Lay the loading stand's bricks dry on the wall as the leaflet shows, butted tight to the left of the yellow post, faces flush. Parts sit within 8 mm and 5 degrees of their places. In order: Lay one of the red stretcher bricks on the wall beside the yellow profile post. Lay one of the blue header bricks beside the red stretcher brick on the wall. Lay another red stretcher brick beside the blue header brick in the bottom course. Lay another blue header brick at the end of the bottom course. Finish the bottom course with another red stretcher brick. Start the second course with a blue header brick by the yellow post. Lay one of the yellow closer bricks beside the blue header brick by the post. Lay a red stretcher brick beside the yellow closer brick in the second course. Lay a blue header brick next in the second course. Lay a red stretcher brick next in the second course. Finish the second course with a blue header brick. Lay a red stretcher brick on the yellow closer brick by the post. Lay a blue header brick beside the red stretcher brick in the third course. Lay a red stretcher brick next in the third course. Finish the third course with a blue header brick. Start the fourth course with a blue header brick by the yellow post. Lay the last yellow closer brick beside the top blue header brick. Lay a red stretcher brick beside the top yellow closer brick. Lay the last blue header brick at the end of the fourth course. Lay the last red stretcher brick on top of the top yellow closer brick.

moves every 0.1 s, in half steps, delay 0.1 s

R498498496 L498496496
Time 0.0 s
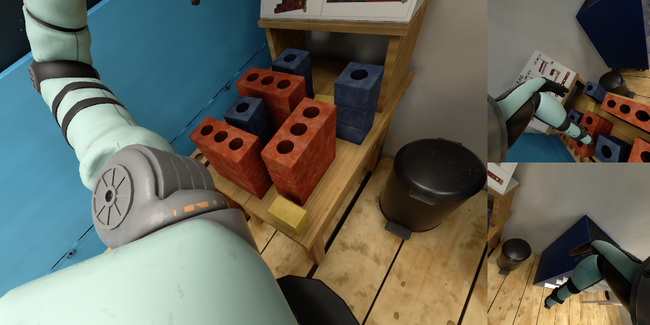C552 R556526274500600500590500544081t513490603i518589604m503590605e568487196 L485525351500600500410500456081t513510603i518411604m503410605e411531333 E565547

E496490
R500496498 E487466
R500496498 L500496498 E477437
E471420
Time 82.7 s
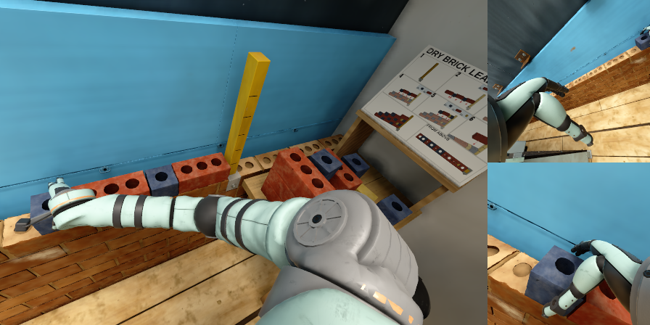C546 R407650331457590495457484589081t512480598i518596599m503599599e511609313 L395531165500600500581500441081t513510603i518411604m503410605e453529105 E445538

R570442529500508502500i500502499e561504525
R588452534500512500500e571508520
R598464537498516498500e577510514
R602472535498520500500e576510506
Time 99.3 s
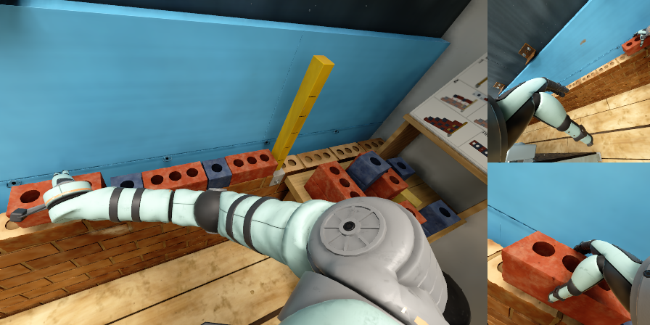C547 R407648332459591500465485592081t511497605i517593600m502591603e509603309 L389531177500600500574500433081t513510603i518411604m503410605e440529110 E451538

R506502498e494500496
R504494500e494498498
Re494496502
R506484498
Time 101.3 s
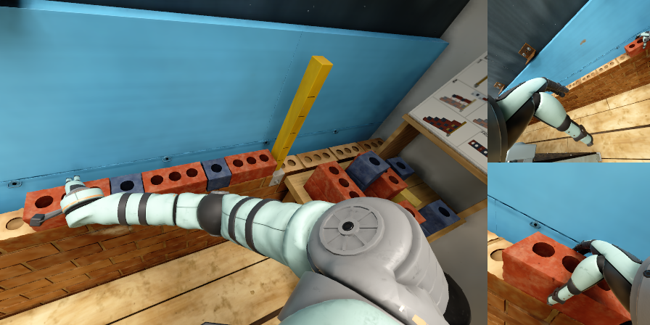C547 R410655334458591499465484592081t511494604i517596598m502595602e510605309 L388532177500600500574500433081t513510603i518411604m503410605e439529111 E451538

Rt501496499i501505498m501500501
Rt502491497i501500503
Rt502495498i501502501m501501500
Rt501504501i500498501m501498501
Rt500497499i500494503m501499501
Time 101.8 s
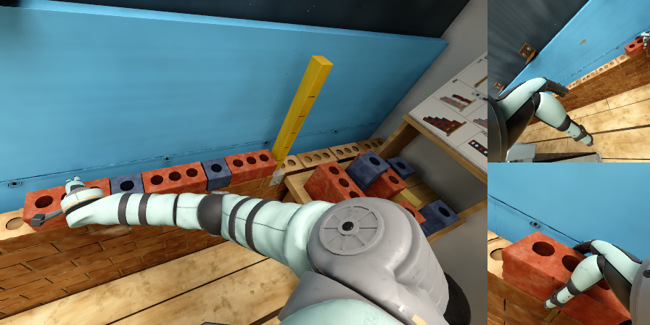C547 R410655334459591499465485592081t512488602i518599599m503595602e510605309 L388531177500600500574500433081t513510603i518411604m503410605e439529111 E451538

Ri500495503
Rt500495498i500496503
Ri500495503
hold
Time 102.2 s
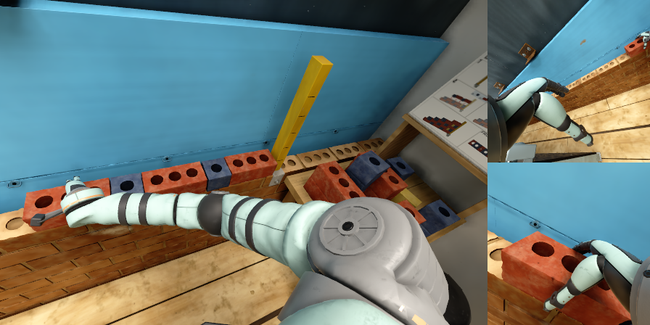C547 R410655334458591499465484592081t512486602i518597600m504594603e510605309 L388531177500600500574500433081t513510603i518411604m503410605e439529111 E451538

Ri500494503
R502496498t500498499i500495502m500502499
R502488498t499494497i500499499m500506496
R504476498i500500498
R514454499i500501497
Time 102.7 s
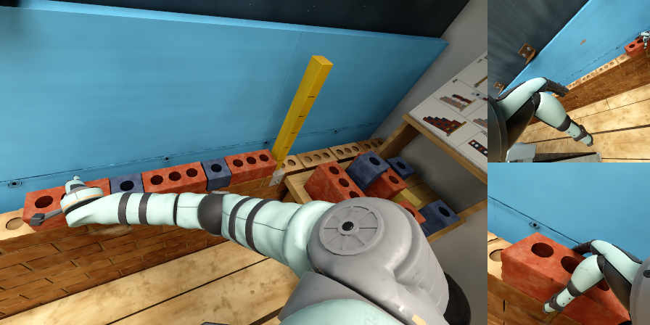C547 R410654334458591499465484592081t512483600i518596601m504596602e510605310 L388531177500600500574500433081t513510603i518411604m503410605e439529111 E451538

R526434501i500502498e529500525
R546422504500500498500t501499499i500503499e546500530
R564414507502500496500e555502527
R577414510502498496500e561500527
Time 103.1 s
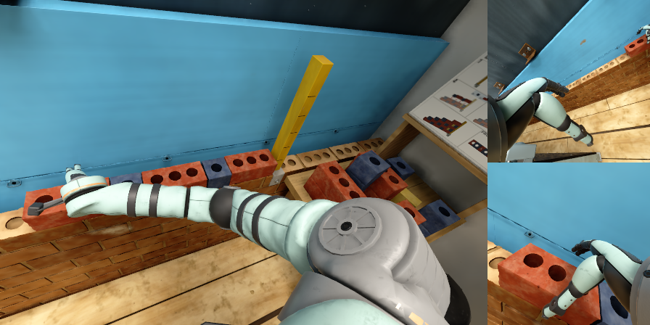C547 R416641335459591500465484592081t512479598i518598598m504600599e517605314 L388531177500600500574500433081t513510603i518411604m503410605e440528111 E451538

R585420512504498494500e563498525
R591424513504500492500e561494523
R593424517503500490500e559490523
R593428519503498490500e559484525
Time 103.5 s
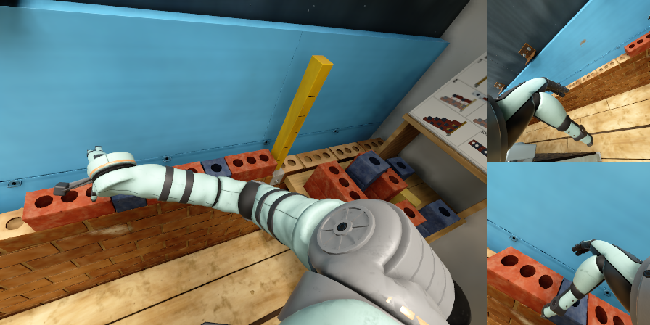C547 R434624338462593502463483592081t513479598i518599598m504600599e532605320 L388531177500600500574500433081t513510603i518411604m503410605e439529111 E451538

R595430521503498490500
R597432523503498488500
R597436525503498488500
R599440527503500488500e569462523
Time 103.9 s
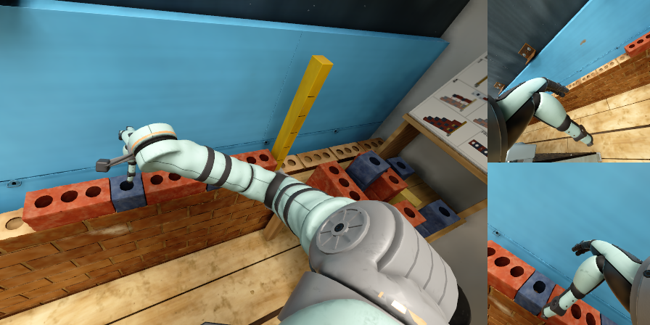C547 R454609343469595504461483590081t513479598i518599598m504600599e545601326 L388531177500600500574500433081t513510603i518411604m503410605e439529111 E451538

R602444529503500488500
R604448531503498488500
R604452531505498488500
R606456531505498488500
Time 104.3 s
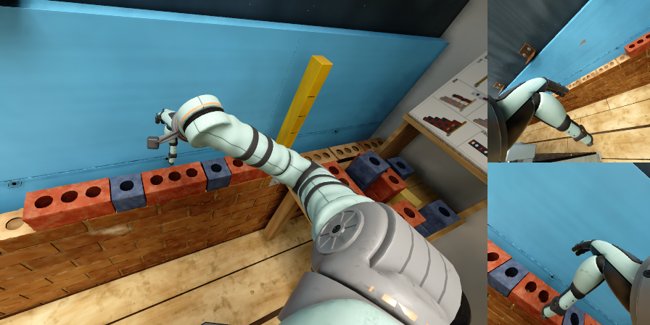C547 R476597350477597508458483589081t513479598i518599598m504600599e563593330 L388531177500600500574500433081t513510603i518411604m503410605e439529111 E451538

R608460531505500486500e587458482
R610466528505500486500e581470470
R612470528503498486500e574484460
R614476528503498486500e564498453
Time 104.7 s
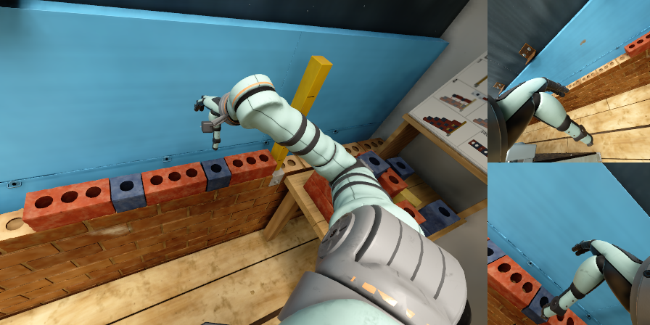C547 R499589358485598512455483588081t513479598i518599598m504600599e582584327 L388531177500600500574500433081t513510603i518411604m503410605e439529111 E451538

R615480526505500486500e555506447
R617486522505500486500e547514444
R617490518505500486500e539520442
R617494514505500486500e533522440
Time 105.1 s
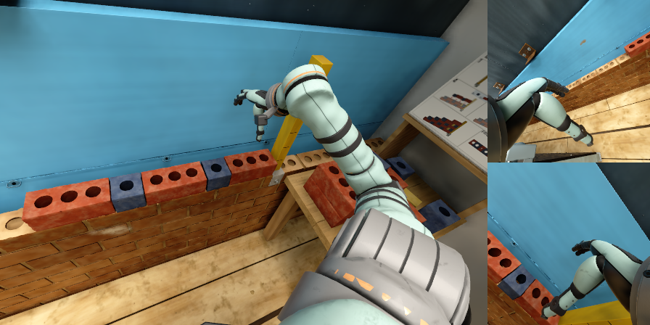C547 R524584365494599516452484586081t513479598i518599598m504600599e595586315 L388531177500600500574500433081t513510603i518411604m503410605e439529111 E451538

R619498512505500486500e527524441
R619504510505500488500e519526443
R619508510505500488500e513526445
R619512508505500486500e509524449
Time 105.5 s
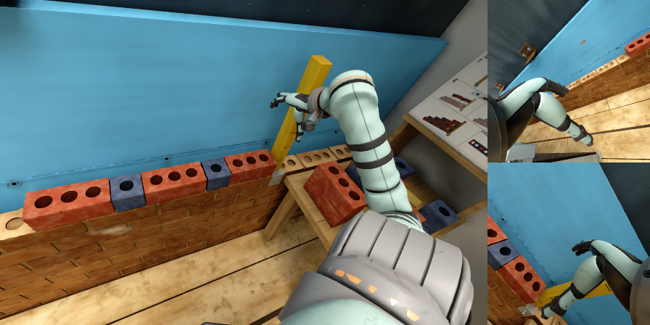C547 R549584369502598520449484585081t513479598i518599598m504600599e601592303 L388531177500600500574500433081t513510603i518411604m503410605e439529111 E451538

R618514504503498486500e506522456
R618518504503498488500
R618522504505500488500
R616526504505500490500e495518474
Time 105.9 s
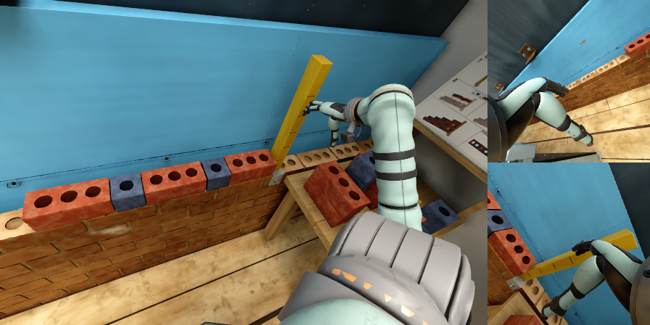C547 R575587372511596524446485583081t513479598i518599598m504600599e603596293 L388531177500600500574500433081t513510603i518411604m503410605e438529111 E451538

R616526504503500490500e491516484
R614530504503500490500
R614532506503500490500
R614534506503500490500
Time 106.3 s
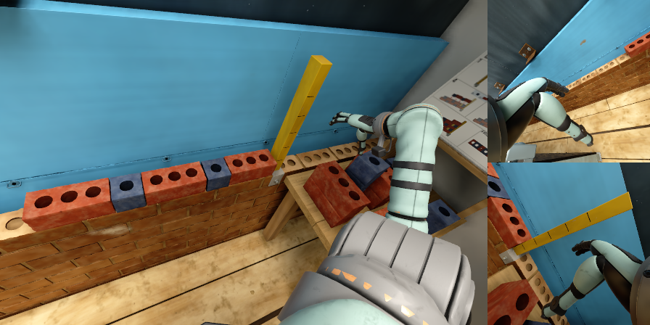C547 R600594375517595528444486582081t513479598i518599598m504600599e602600288 L388531177500600500574500433081t513510603i518411604m503410605e438529111 E451538

R614534504504502492500e499498510
R612534504504502492500e499494518
R606534505502500492500e505484522
R590532503
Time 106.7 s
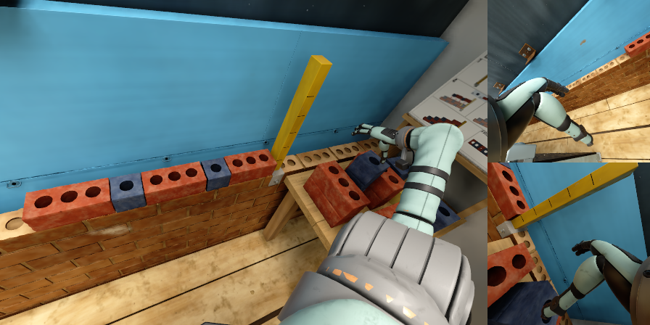C547 R624601378522593531443486581081t513479598i518599598m504600599e602598291 L388531177500600500574500433081t513510603i518411604m503410605e438529111 E451538

R570528502
R546522500
R524516499502502498500
R510510499
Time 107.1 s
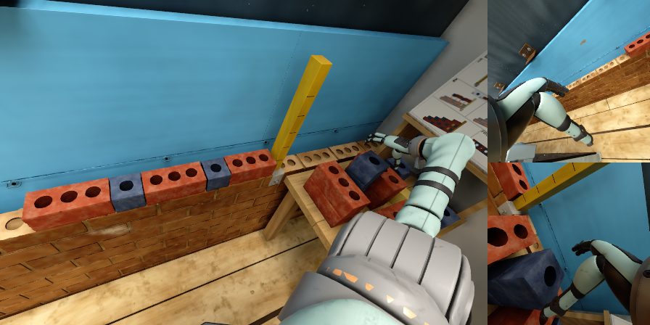C547 R640608379523592531442487581081t513479598i518599598m504600599e604594295 L388531177500600500574500433081t513510603i518411604m503410605e438529111 E451538

hold
R502498498
hold
hold
hold
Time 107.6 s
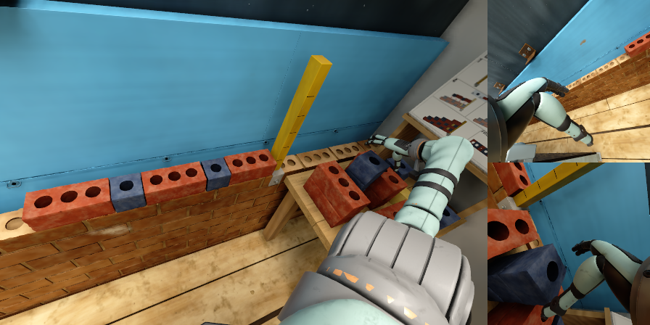C547 R641609380524592532443487581081t513479598i518599598m504600599e604594295 L388531177500600500574500433081t513510603i518411604m503410605e438529111 E451538

R500504498
R500514498
R502528498
R502538500
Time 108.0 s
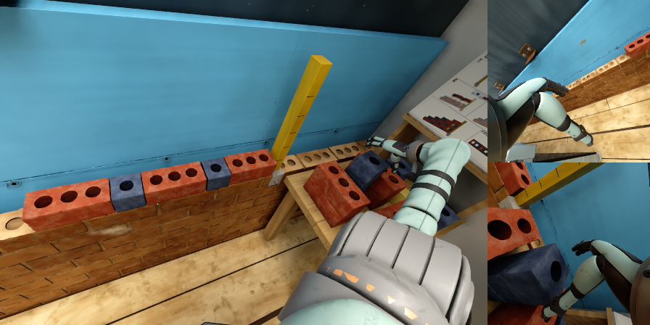C547 R641612380524592531443487581081t513479598i518599598m504600599e603595295 L388531177500600500574500433081t513510603i518411604m503410605e438529111 E451538

R500540500
R500534498
R500522498
R500512498
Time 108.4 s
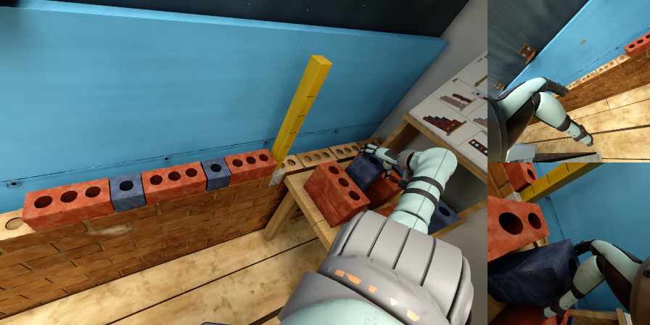C547 R641621380524592531443487581081t513479598i518599598m504600599e601597294 L388531177500600500574500433081t513510603i518411604m503410605e438529111 E451538

hold
hold
R502498498t500502501m500497502
Rt500505503m500495503
Rm500495503
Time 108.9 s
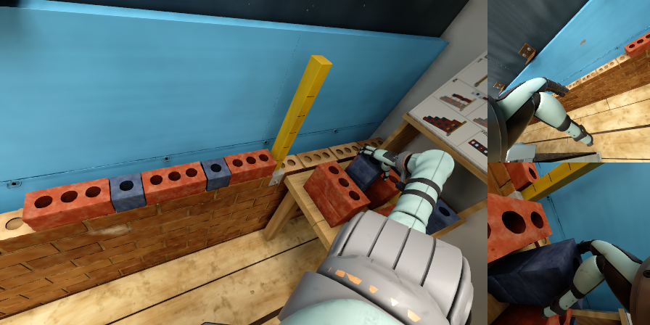C547 R641622380524592532443487581081t513480598i518600597m504599600e601598294 L388531177500600500574500433081t513510603i518411604m503410605e438529111 E451538

Rm500495503
Rm500495503
Rm500495502
Rt500497498m500495502
